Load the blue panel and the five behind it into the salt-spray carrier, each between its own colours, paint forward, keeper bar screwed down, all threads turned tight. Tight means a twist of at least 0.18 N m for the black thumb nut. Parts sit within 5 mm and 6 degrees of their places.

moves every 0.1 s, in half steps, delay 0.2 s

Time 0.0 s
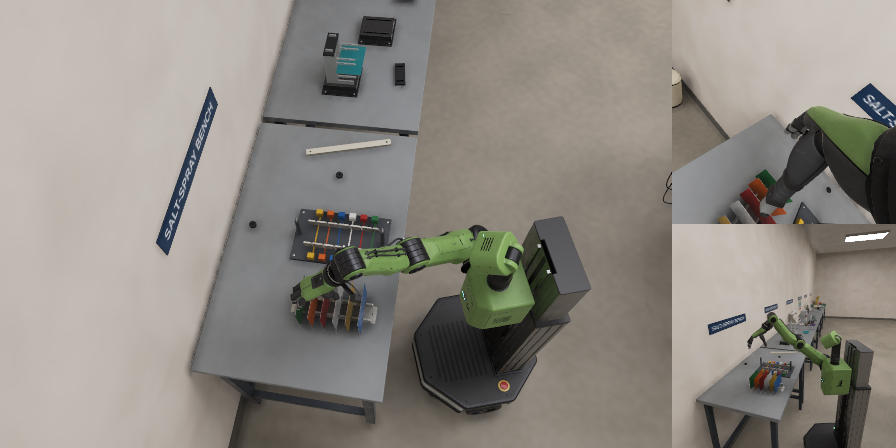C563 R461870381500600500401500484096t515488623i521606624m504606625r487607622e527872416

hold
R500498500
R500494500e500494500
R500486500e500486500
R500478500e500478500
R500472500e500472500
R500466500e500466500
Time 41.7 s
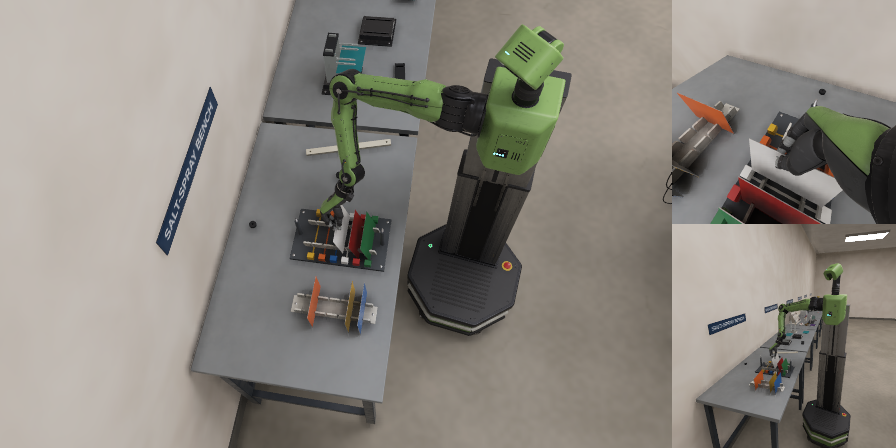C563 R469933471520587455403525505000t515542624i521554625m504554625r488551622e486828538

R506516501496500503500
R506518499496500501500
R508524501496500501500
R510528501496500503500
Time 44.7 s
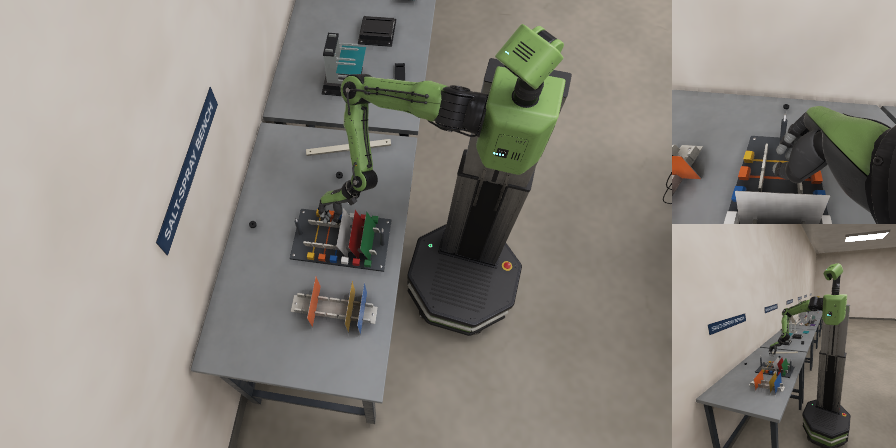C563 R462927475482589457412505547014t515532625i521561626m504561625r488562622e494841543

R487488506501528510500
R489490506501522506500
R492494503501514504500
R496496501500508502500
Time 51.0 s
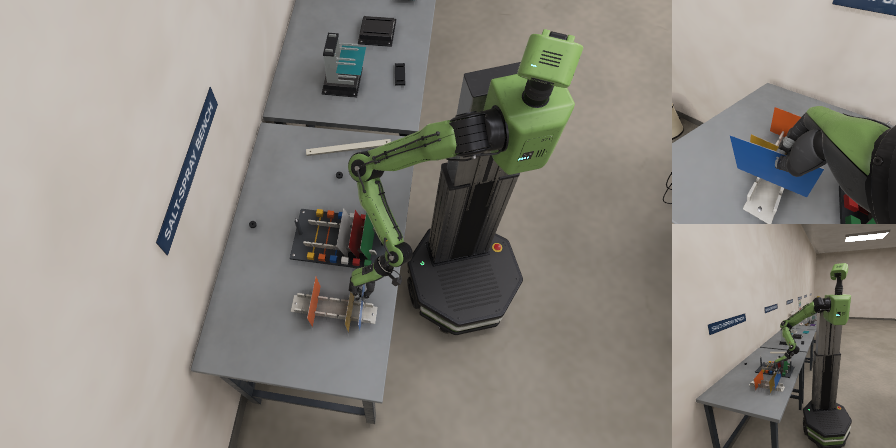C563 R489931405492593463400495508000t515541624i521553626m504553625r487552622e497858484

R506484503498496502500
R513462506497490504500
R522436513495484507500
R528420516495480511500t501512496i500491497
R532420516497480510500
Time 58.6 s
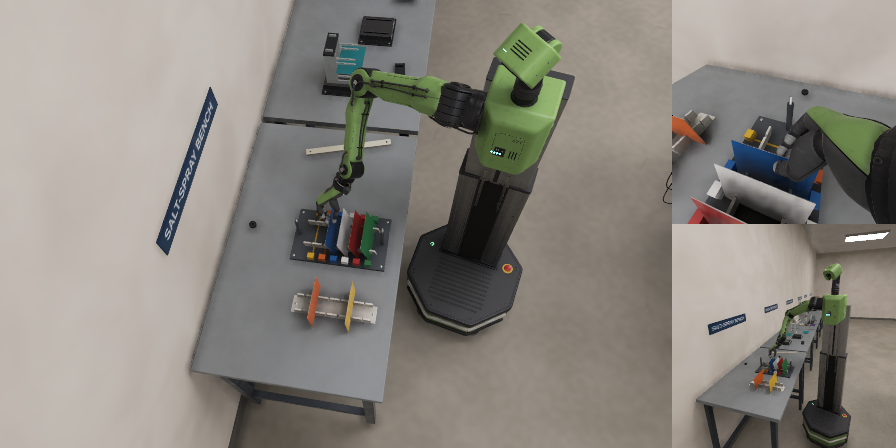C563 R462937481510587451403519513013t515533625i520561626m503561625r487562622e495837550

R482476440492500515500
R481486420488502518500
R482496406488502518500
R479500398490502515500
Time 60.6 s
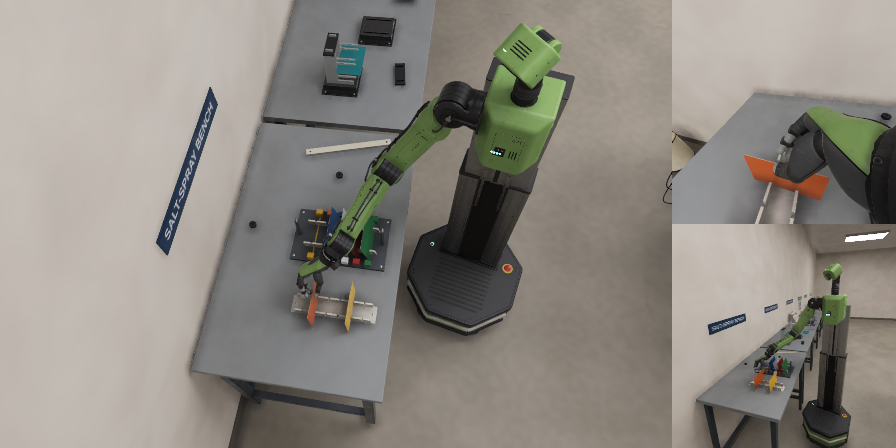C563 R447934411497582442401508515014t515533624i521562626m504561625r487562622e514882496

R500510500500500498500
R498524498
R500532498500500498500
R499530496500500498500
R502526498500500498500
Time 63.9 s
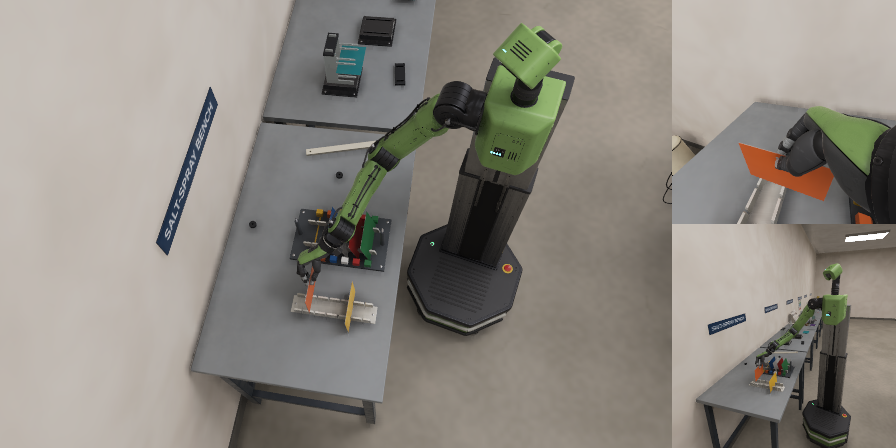C563 R446929424493579440401499510000t515541624i521553626m504553625r487552622e510877518

R508496604495500495500
R506498604499498492500
R505500600500498488500
R503502596502498484500
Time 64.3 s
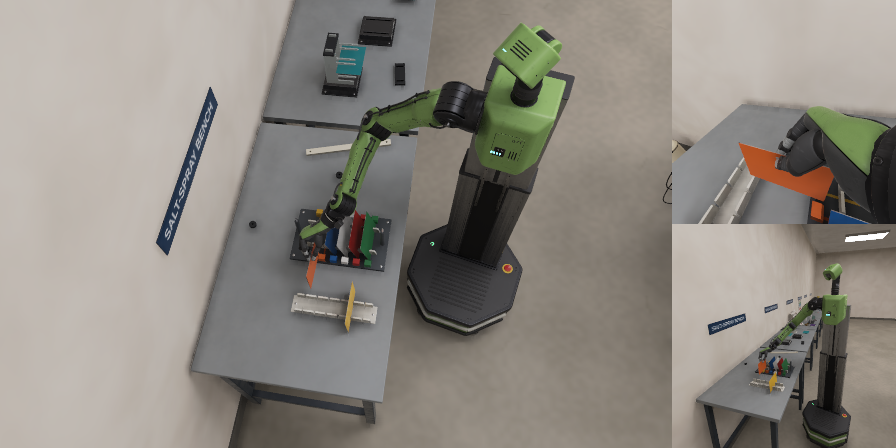C563 R447928446495578437401502511000t515541624i521553626m504553625r487552622e503862538

R502504593504498481500
R501508589507500479500
R500512581507500479500
R500514563506500483500
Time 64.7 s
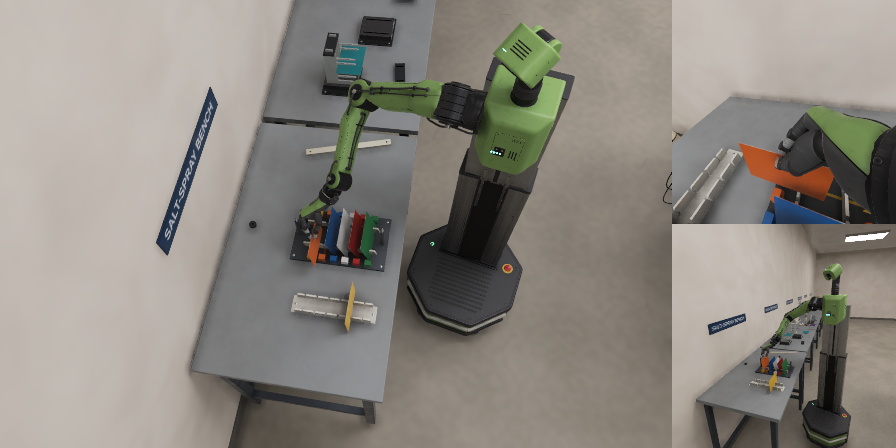C563 R448929466504579439401513510000t515541624i521553626m504553625r487552622e494841546

R499512542505500489500
R501506522
R501500508502500498500
Ri499491497m500499500r501497499
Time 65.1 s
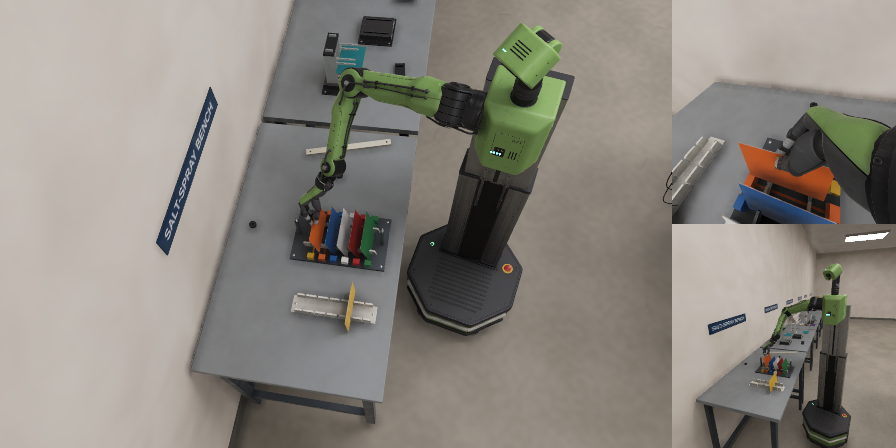C563 R448931477513580441403523511000t515541624i521553626m504553625r487552622e491834546

hold
R500500500
R503508504498500500500
R507518505496500501500
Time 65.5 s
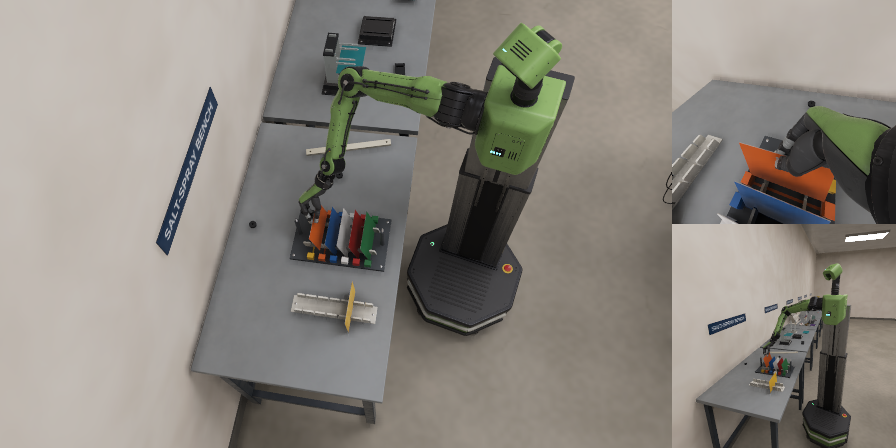C563 R448931478513580442404524511000t515541625i521553626m504553625r487551622e491833546

R511522505494500501500
R510524503494502501500
R510530503494502503500
R512532500
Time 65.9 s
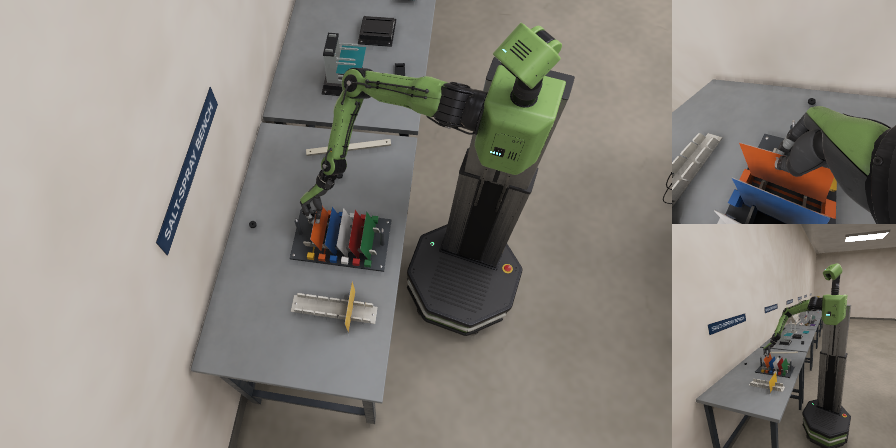C563 R450935479513578439403524510000t515540625i521553626m504553625r488551622e496840549

R510528499499500504500
R508524501t498511496r500498499
R504516503500502502500
hold
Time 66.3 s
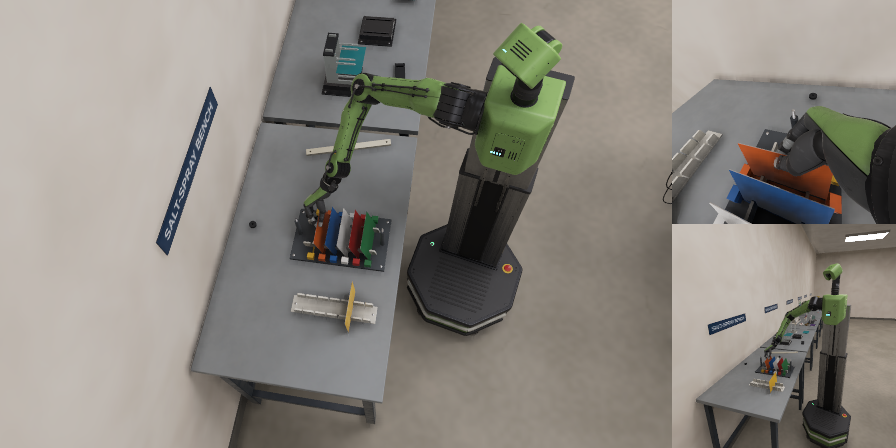C563 R452941478511577437403522510000t517541625i521553626m504553625r488551622e502849550

hold
hold
Rt499509497i500493498r500498499
Rt500503499i500498499r500499500
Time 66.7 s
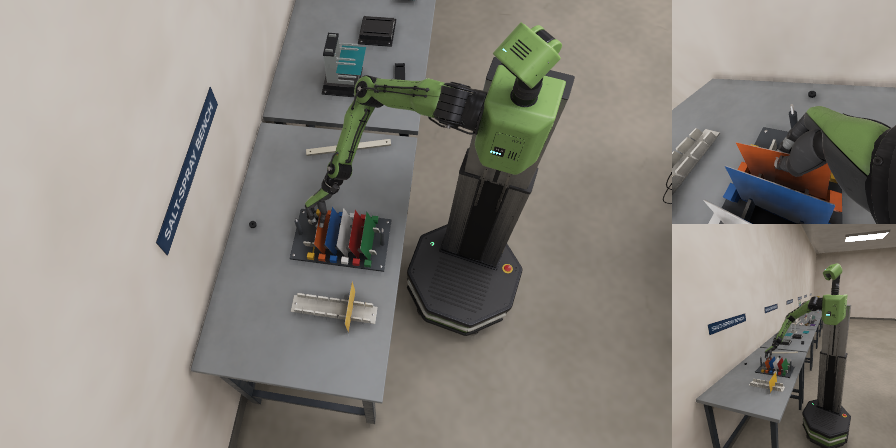C563 R452942479510577437403522511000t516541625i521553626m504553625r487551622e502851550

R500496500t500499500i500501500m500501500r500501500
R500494500t500498500i500503500m500503500r500502500
R496484501502498500500t500498499i500505500m500504500r500504500
R494472501504498499500t500497499i500506500m500505500r500505500
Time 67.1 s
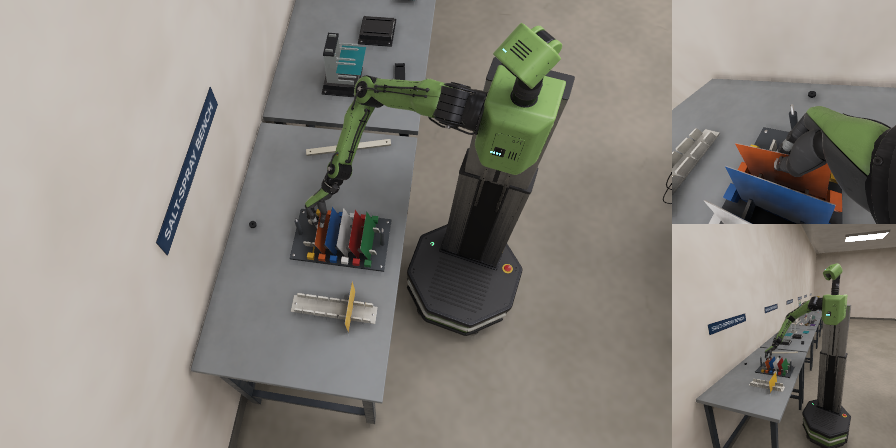C563 R452942479510577437403522511000t516538625i521552626m504553625r487552622e502850550

R490460499508498499500t500494499i500512499m500506500r501508499
R489454493510498499500t500495500i500509499r500507500
R496454472508498503500t499497500i500506499r500505500
R508458451505498509500i500501500
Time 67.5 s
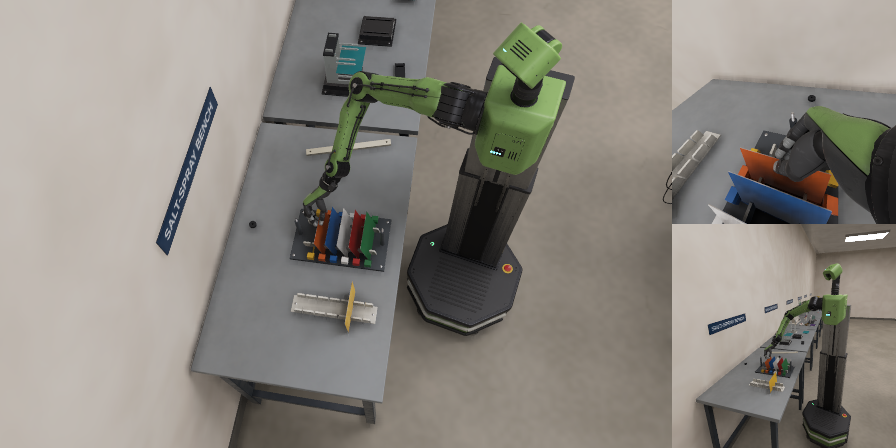C563 R450936479511580441403522511011t516533624i521559625m504560625r487559621e494839548

R523470432500500514500
R538482418496500517500i500499500
R547494413494500515500
R549500409495502511500
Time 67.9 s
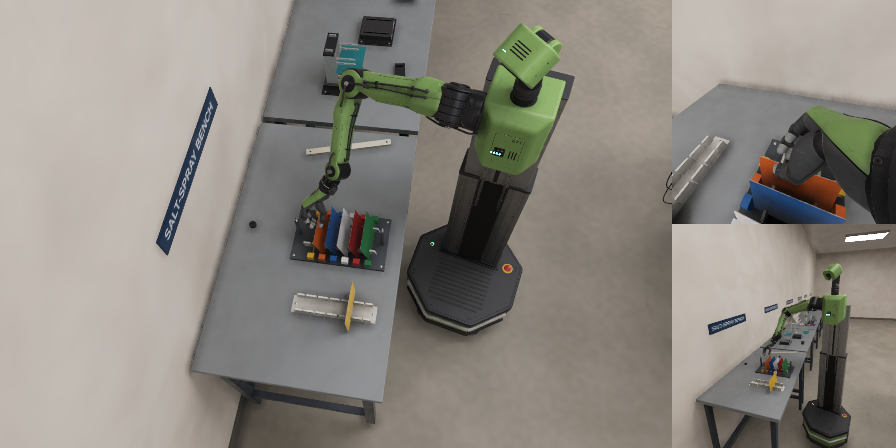C563 R452928468506582443402515511015t515532624i521562625m504561625r487562622e495842546

R548508405497502506500t500501500
R546510401
R546512401502500498500
R544512403503500496500
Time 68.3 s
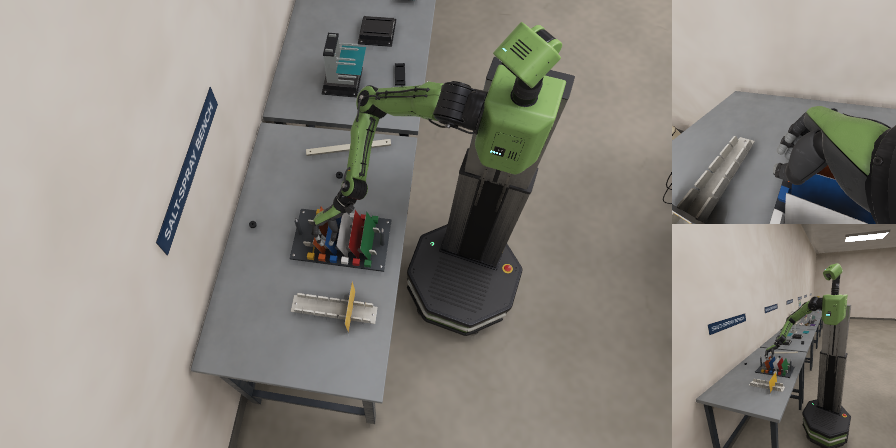C563 R462929449500580441401508511014t515532624i521561625m504561625r487562622e509867540

R544514405505498491500
R542514406505496489500
R541514410507496489500
R536512419507496489500
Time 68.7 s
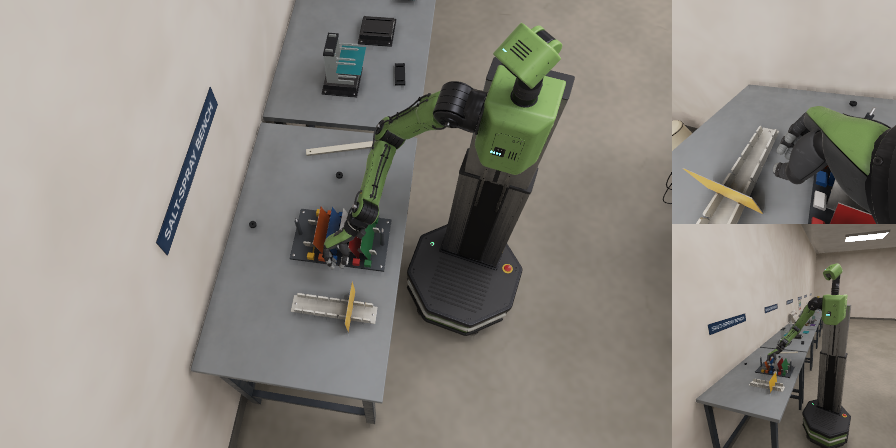C563 R471932429504582443401512511014t515533624i521561625m504561625r487562622e521883521

R528508438505496489500
R519506459
R510502481
R503500496500500498500
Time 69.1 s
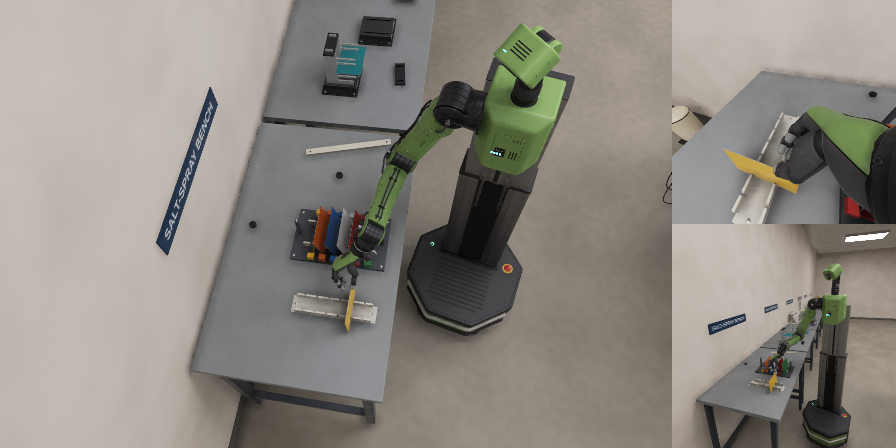C563 R478934414511584446402519509014t515533624i521561625m504561625r487562622e527888506

hold
hold
R500514498
R500526498
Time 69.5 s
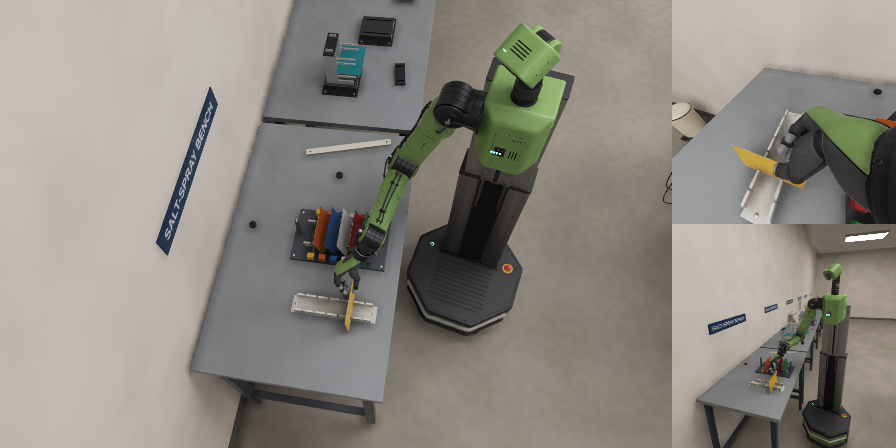C563 R479934412512583446402520509014t515533624i521561625m504561625r487562622e527889505

R502532498500500498500
R504532497500500498500
R504528499500500498500
R504522499500500498500t500503500i500497500m500496500r500495500
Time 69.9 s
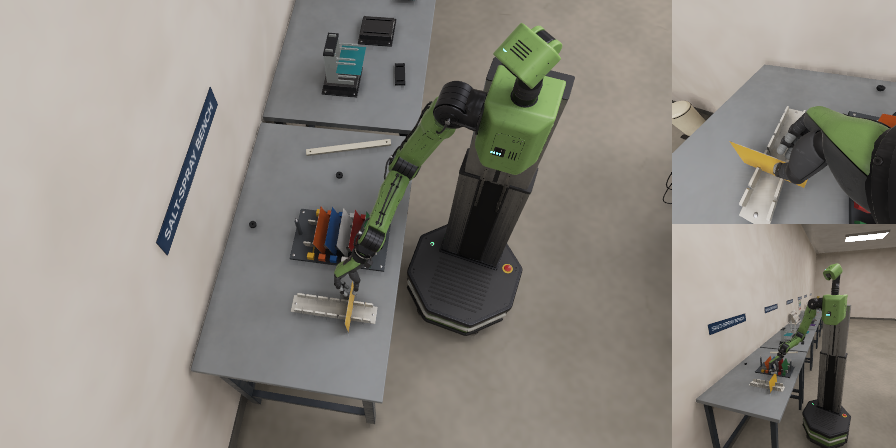C563 R480939412514583446403521508014t515533624i521561625m504561625r487562622e528889504

R504512499t500504500i500496500r500494500
R504504499t500504500i500496500m500495500r500494500
R504500499t500504500i500495500m500495500r500494500
Rt500504500i500495500m500495500r500494500
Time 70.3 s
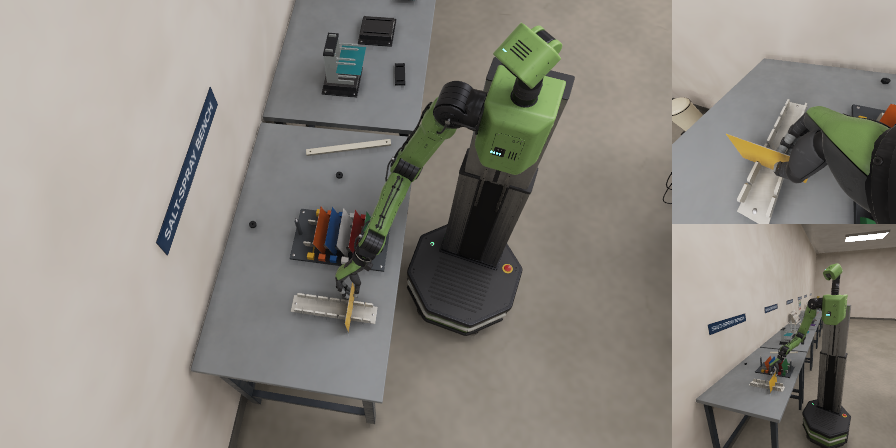C563 R480943412515583446403523508008t515535624i521558625m504558625r487557622e529890503

Rt500504500i500495500m500495500
Rt500501500m500499500r501498499
Rt501505498i500499499m500500499r501497499
R500500500500500500500t501510496i500497498m500499498
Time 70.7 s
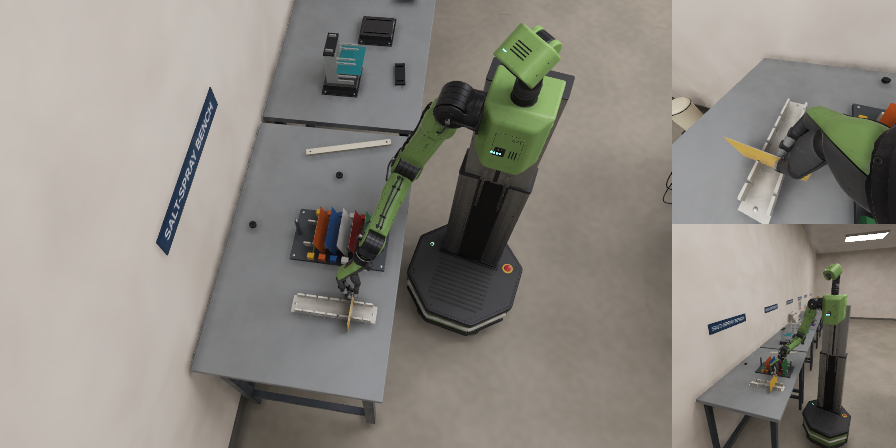C563 R481943412515583446403523508001t515537625i521553625m504553626r487553623e529890503

Rt501512496i500496498m500497499r500497499
R500498500t501510497m500497499r500496498
R496488501496500503500i500495498
R490476501495498507500m500497498
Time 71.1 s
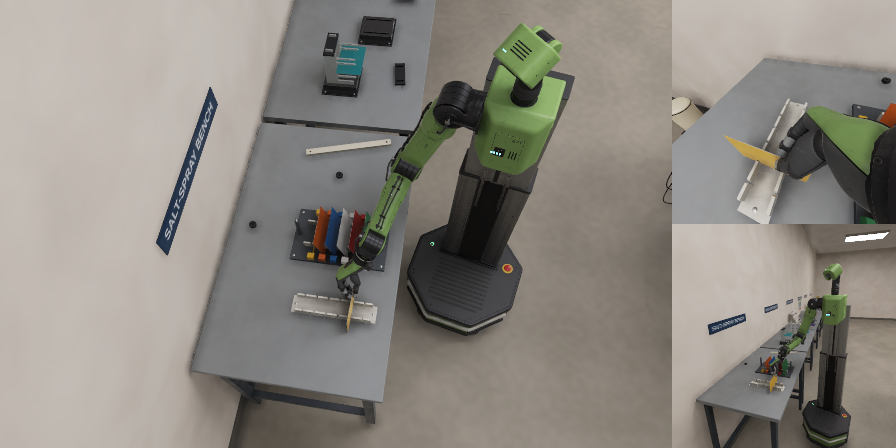C563 R480943412515583446403523508000t515539624i521552625m504554625r487553623e529890503

R482462502495498509500
R478454501497498510500r501498499
R480460499499498508500t501510496i499494498r501499500
R486470498499498506500
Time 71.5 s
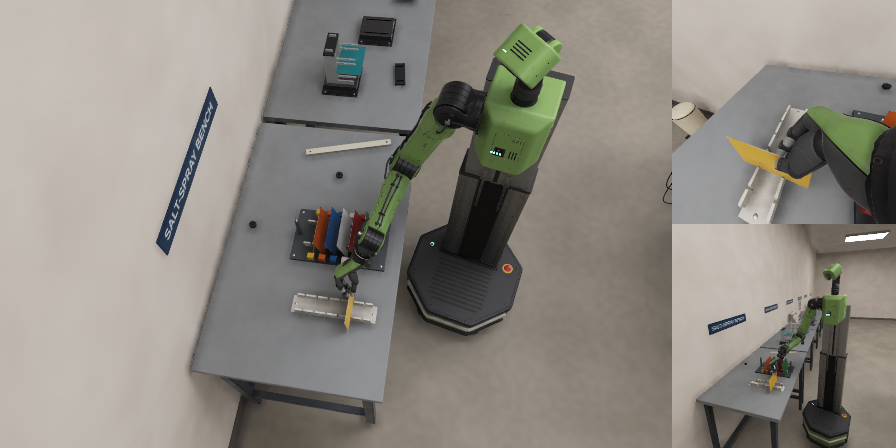C563 R478937412512582444402518506000t515540624i521553625m504552624r487551621e527888506

R494484499
R498494500
hold
hold
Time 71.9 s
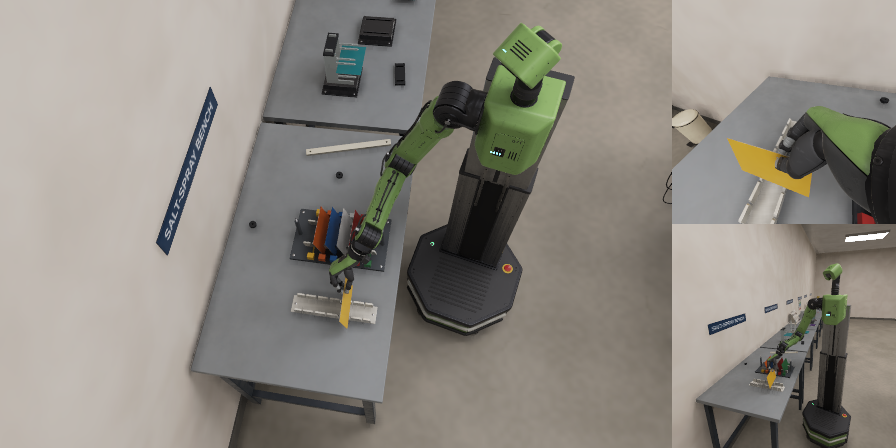C563 R475932412509582444401514505000t515540624i521553625m504552624r488551622e525888507

R489496509499500504500
R473490522495500509500
R455486542494500513500
R441482556492498515500
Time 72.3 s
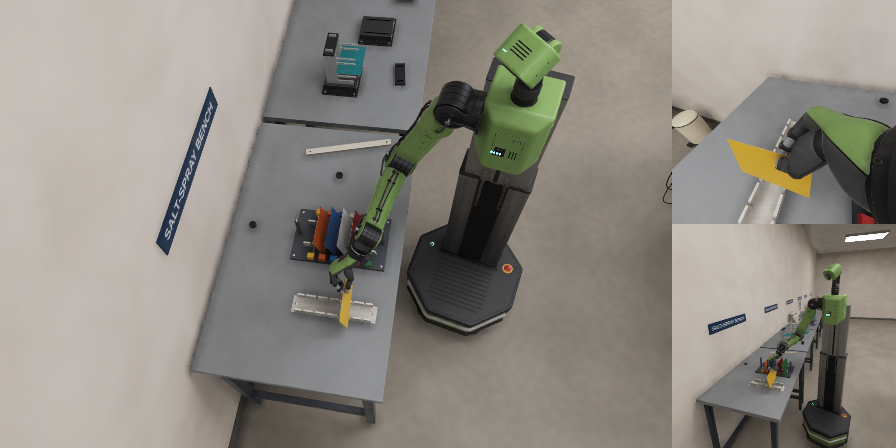C563 R473932413508582443401513505000t515540623i521553625m504552624r488551622e523887509

R432484567492498517500
R428486570494498515500
R429486574498498514500
R429486576500496512500
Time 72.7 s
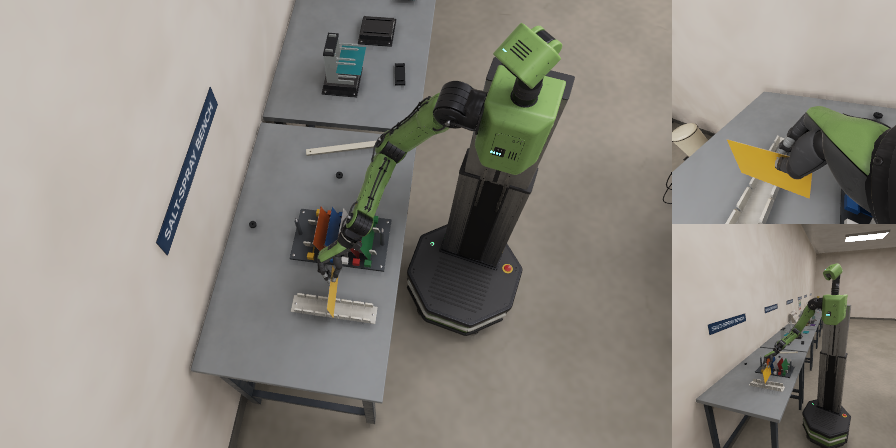C563 R461929425500579439400502503000t515540623i521553625m504552624r488551622e514879523

R434486581501496510500
R442488584t500509497i500493497m501498500
R458490592504500499500
R474492594505502493500
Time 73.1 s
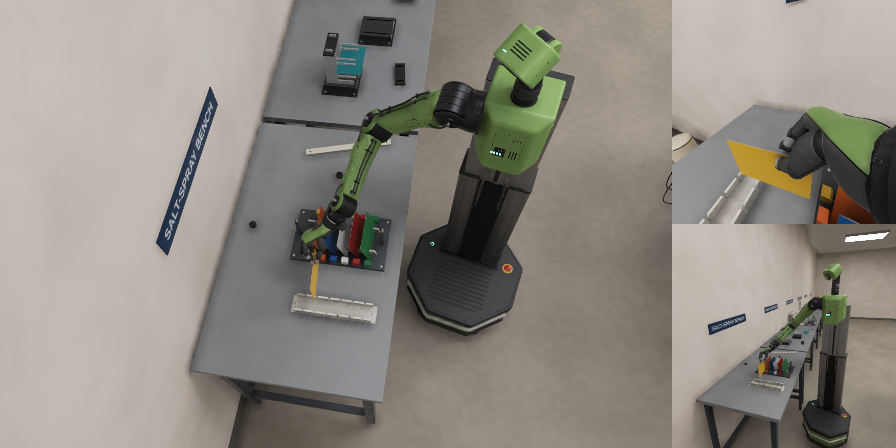C563 R446926441495579439400494500000t515540623i521553625m504552624r488551622e503864535

R488494592509504489500
R497498585508504485500
R502500578510504483500
R503502572512506480500
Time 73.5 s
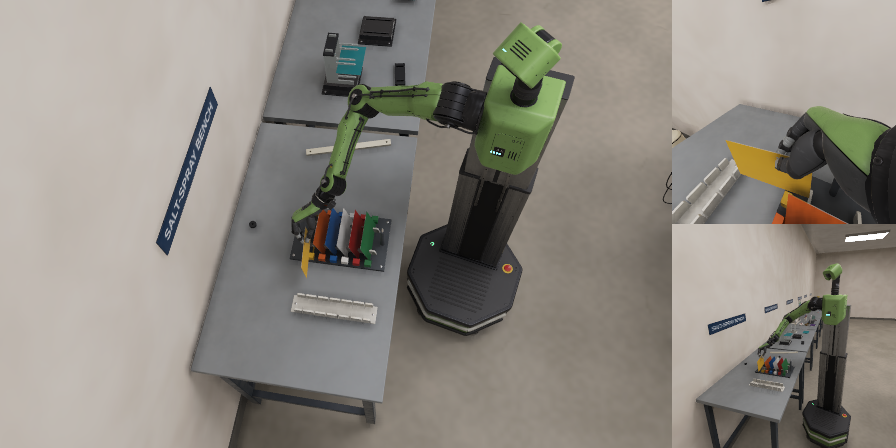C563 R441925460499582442400500502000t515540624i521553625m505552625r488551622e494844543

R501506568511506476500
R498512565509504475500
R490518560503504477500
R485520554496504486500
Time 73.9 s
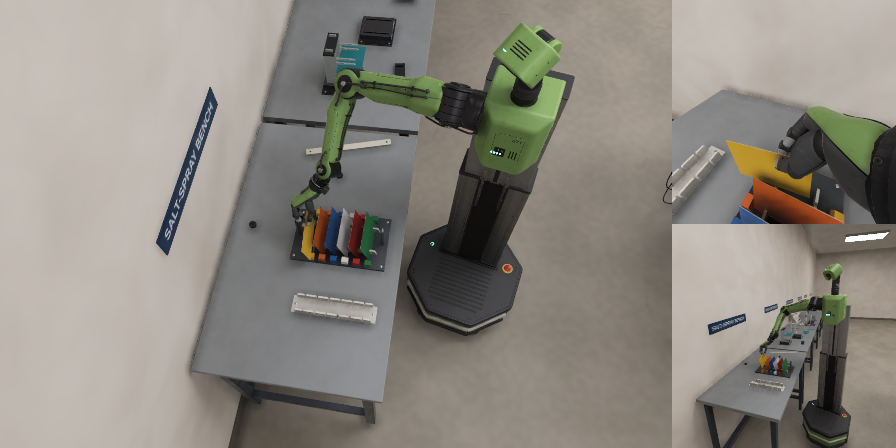C563 R442926475510585448401515506000t515540624i521553625m505552625r488551622e485826540

R485516540493502495500
R489510522494500503500
R495504507
R498502500
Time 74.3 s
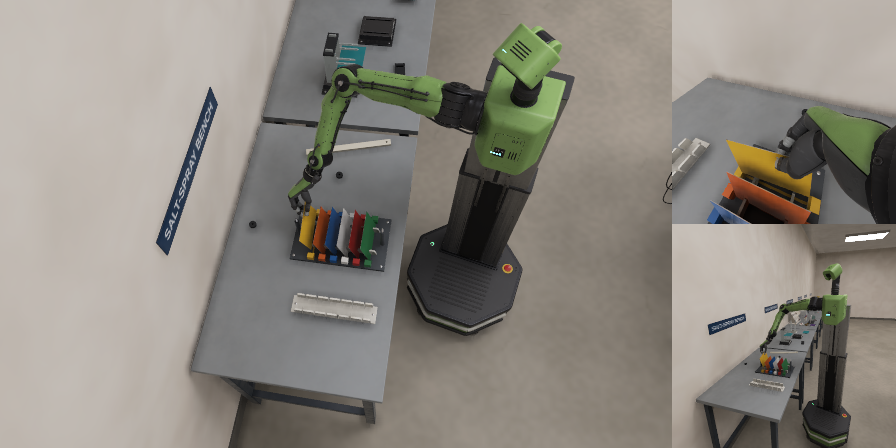C563 R439930485516582446403524507000t515540624i521553625m505552625r488551622e487829543

hold
hold
R503510504494504501500
R507522505490506501500
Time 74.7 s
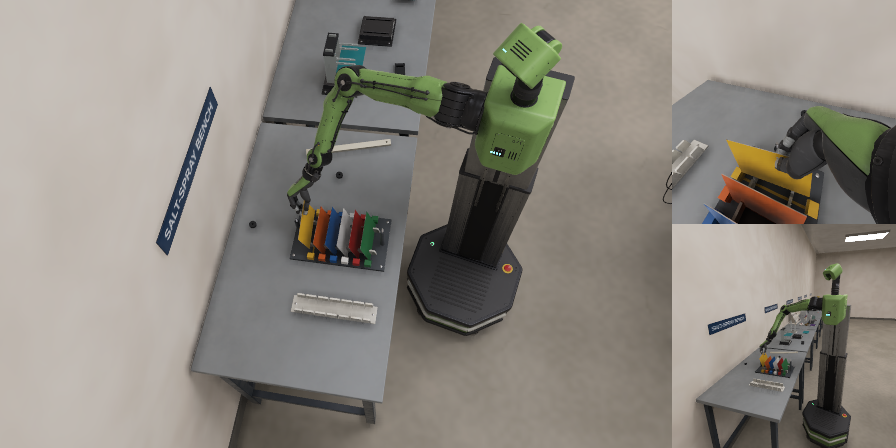C563 R438930485515582445403522507000t515540624i521553625m505552625r488551622e488830544

R511528507490506501500
R511528507492504503500
R511532507492502503500
R511534505492502501500
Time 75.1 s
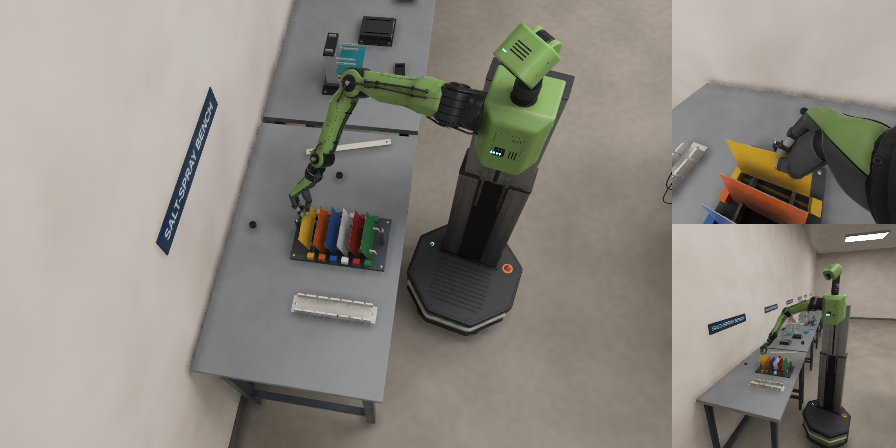C563 R440934486512579440403522509000t515540624i521553625m505552625r488551622e494839548

R511532505492502501500
R508526503494502503500
R506516501
hold
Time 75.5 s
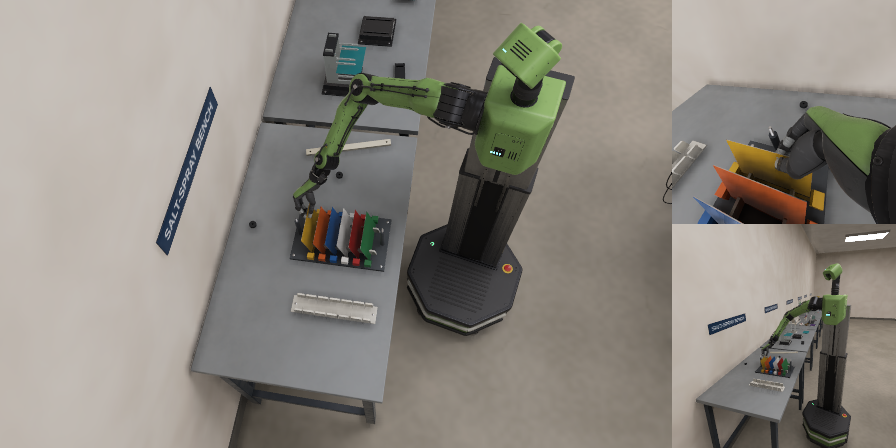C563 R442941487511576436403521509000t515540624i521553625m505552625r488551622e500849549

hold
Rt500507498i499495498m500499499
R500500500500500500500t500502500i500498500m500499500
R500498498t500499500i500501500m500501500r500501500
R500496498t500498500i500502500m500502500r500503500
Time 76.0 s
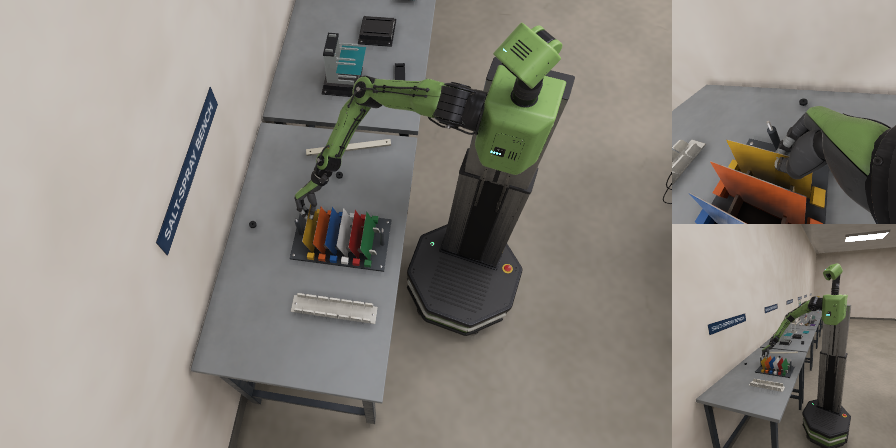C563 R442942487510576436403521509000t515540624i521553625m505552625r488551622e501850549

R496484499504498499500t500497500i500503500m500504500r500504500
R492470501508498499500t500496500i500504500m500505500r500505500
R490460501512500498500t500496500i500506500m500507500r500508500
R492460501514502498500t500497500r500507500
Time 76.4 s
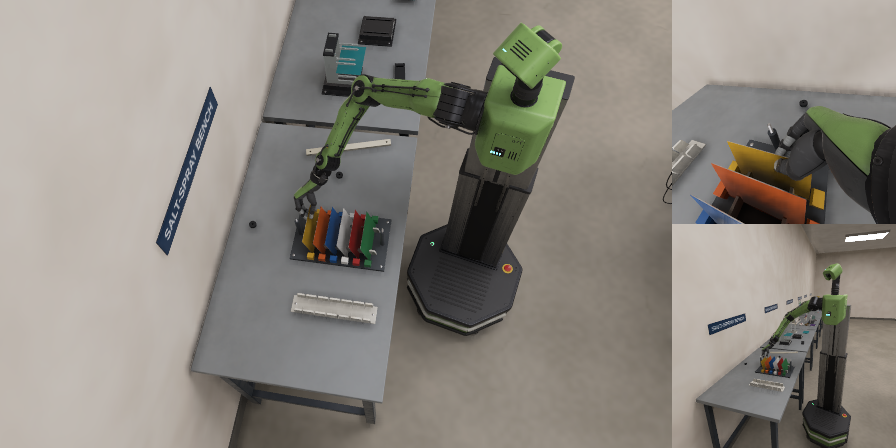C563 R441939487511577438403521509005t515536624i521556625m505556625r488555622e498845549

R496472499514508500500t500498500
R502484498513516504500t500496500i500504500m500504500r500505500
R506492499509522507500
R508494499507524509500t500495500i500504500m500504500r500504500
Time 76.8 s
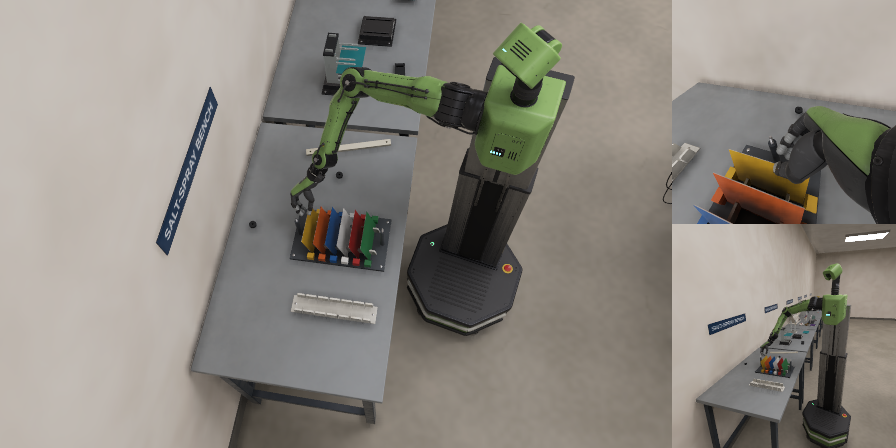C563 R440934487507583445403519517014t515533624i521561625m504562625r488562622e491834546

R510496499508526511500t500496500i500504500m500504500r500504500
R510496497506528513500t500495500i500504500m500504500r500504500
R512496496506532513500t500495500i500505500m500505500r500505500
R513494494508534513500t500496500i500504500
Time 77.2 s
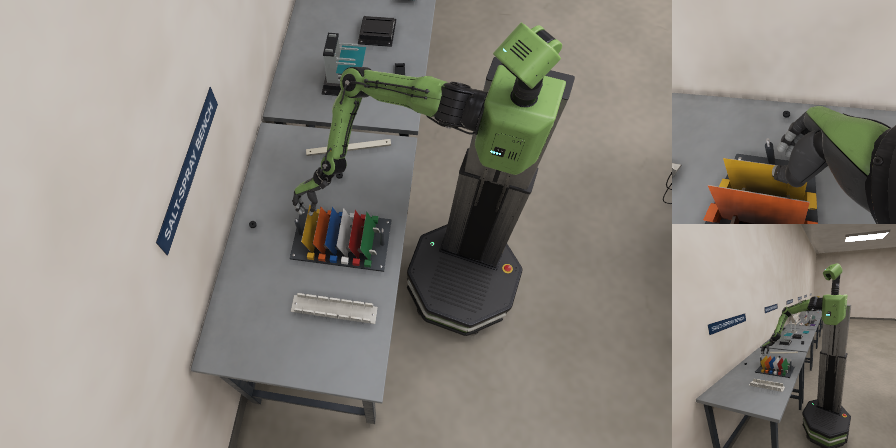C563 R441933487490586450407511536024t515527624i521566625m504567625r488567622e493837547

R515492492508534511500t500495500i500505500m500505500r500505500
R515492488507536509500t500496500i500504500
R513494488507536507500t500493500i500507500m500507500r500507500
R513492488508536503500r500505500
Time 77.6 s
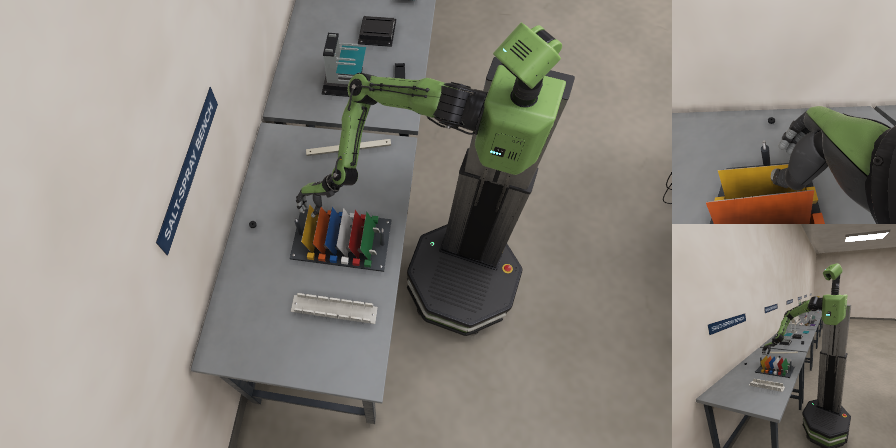C563 R443931486472587459418501558035t515522624i521572625m504572625r488573622e499848548

R513492488508536501500
R512492486508538499500
R512492486508538497500
R511492489508538497500
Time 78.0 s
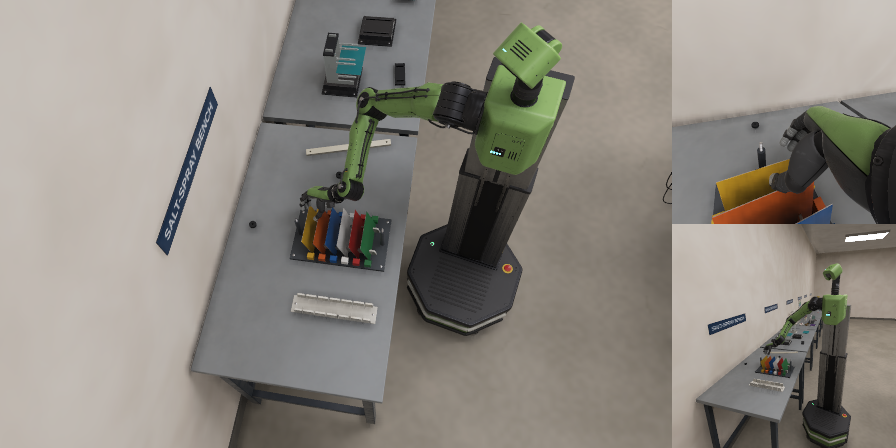C563 R445930484461588473437496577046t515517624i521577625m504578625r488578622e505862541

R509492491505536495500
R507492491505532495500
R507492491505524495500
R505494493503518496500
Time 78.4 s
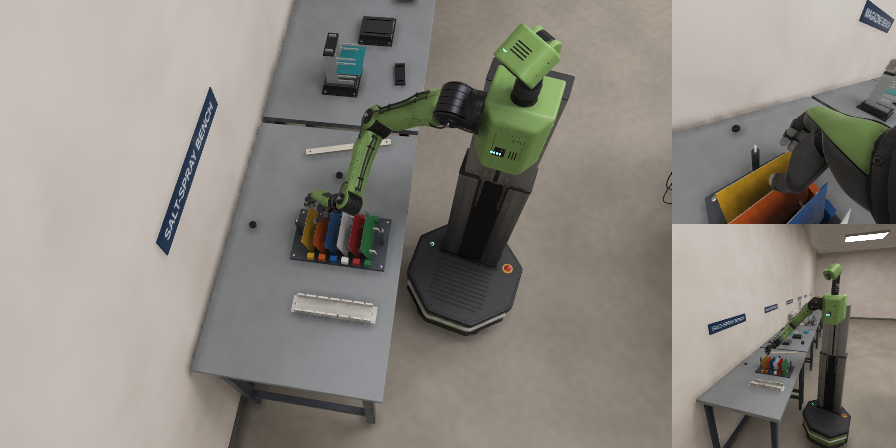C563 R447929482459590487458494591046t515517624i521578625m504578625r488578622e507870531

hold
R502500500
R502500502500500500500
hold
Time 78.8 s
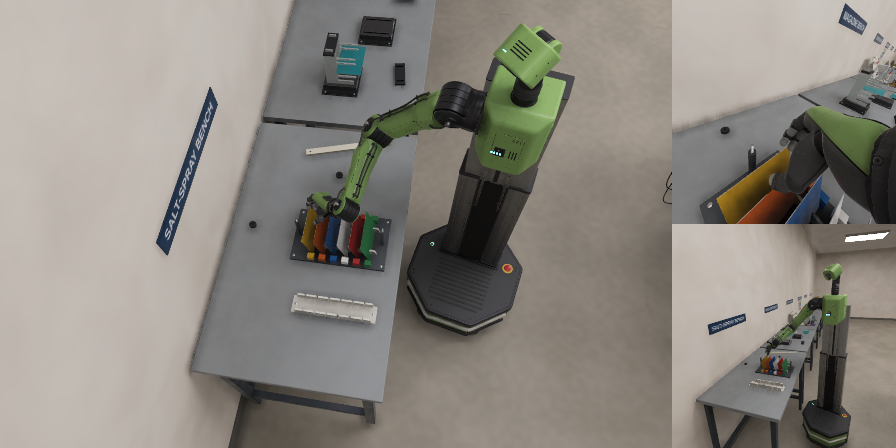C563 R448928482460591492465493594046t515517624i521578625m504578625r488578622e507872527

R500500500 B499500499
B492500496
B480500488
B465501480
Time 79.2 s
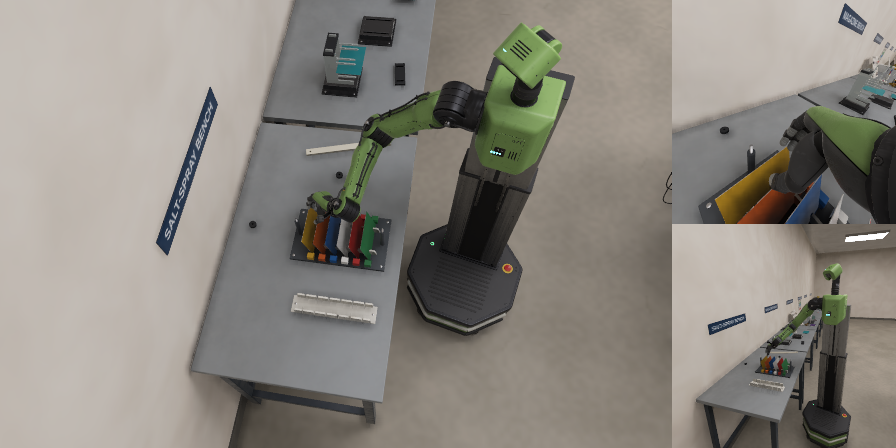C563 R448928483460591492466493594046t515517624i521578625m504578625r488578622e508872528

R504496512 B452501472
B443502468
B438502465
B438502465
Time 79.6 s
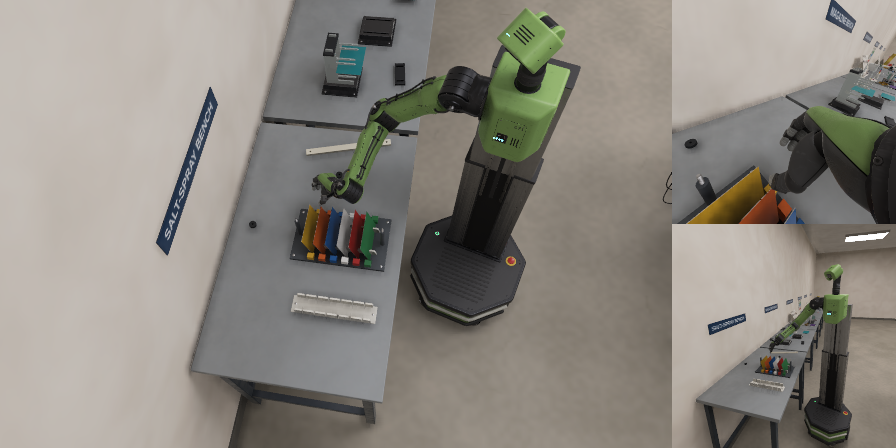C563 R455928511460591495473493596046t515517624i521578625m504578625r488578622e517872552

B441502468
B449501471
B460501477
B474501485
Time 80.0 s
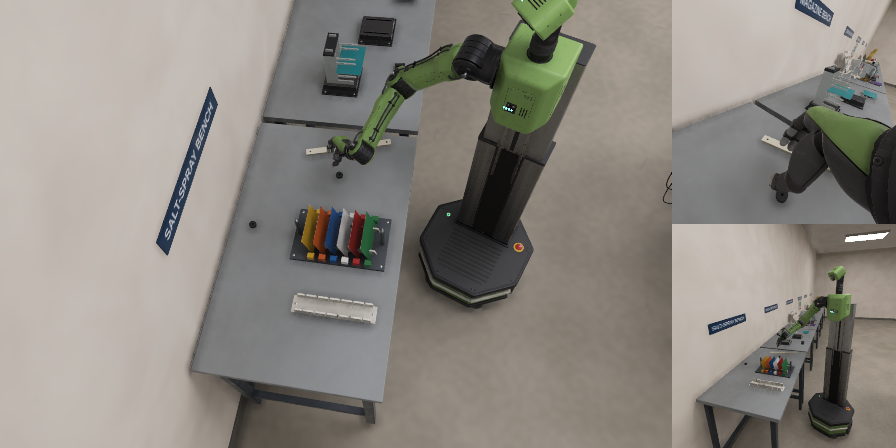C563 R467928548459591498482493598046t515517624i521578625m504578625r488578622e533872582

R497502492 B487500492
B489500491
B480501480
B471501471
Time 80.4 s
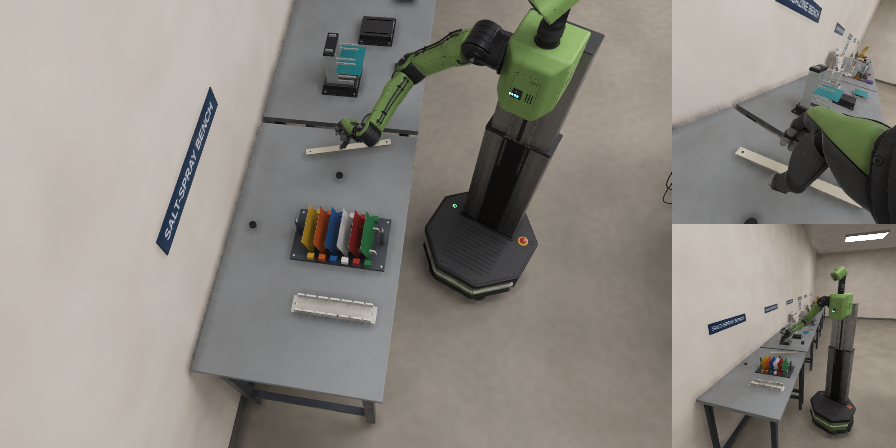C563 R471928560459591500485494599046t515517624i521578625m504578625r488578622e539872592

B475501475
hold
hold
hold
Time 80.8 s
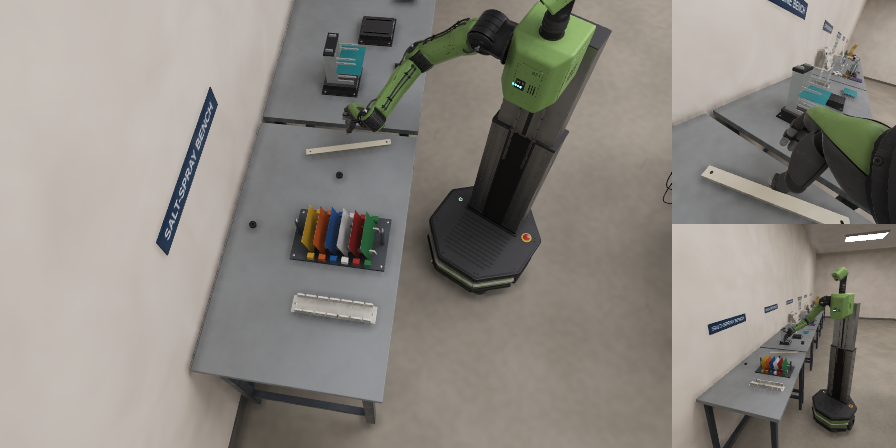C563 R479928580459591502492494600046t515517624i521578625m504578625r488578622e547872605

hold
hold
hold
hold
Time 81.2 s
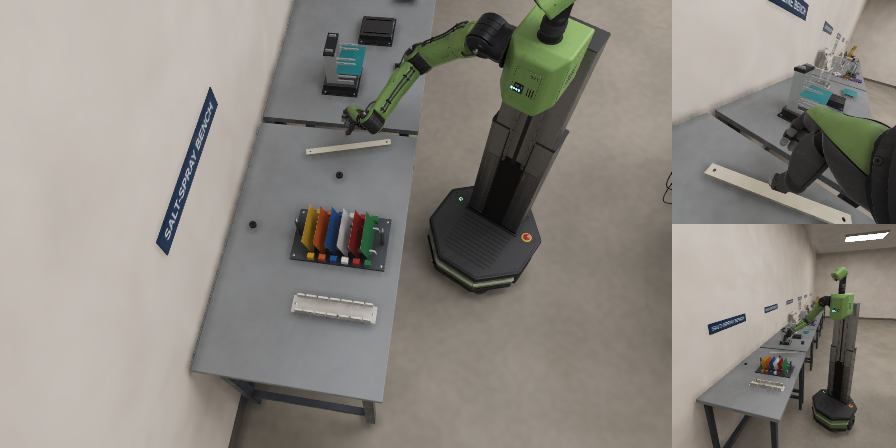C563 R477928576459591503491493599046t515517624i521578625m504578625r488578622e546872604

hold
hold
hold
R500514502499500496500
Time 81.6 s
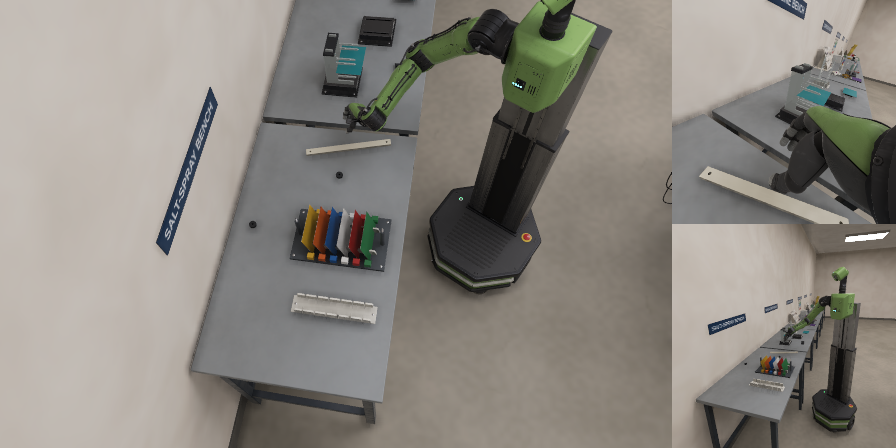C563 R478928577459591503492493599046t515517624i521578625m504578625r488578622e547872605

R500532502499500490500
R496556499500500482500
R491572493501500476500
R491578491500500472500
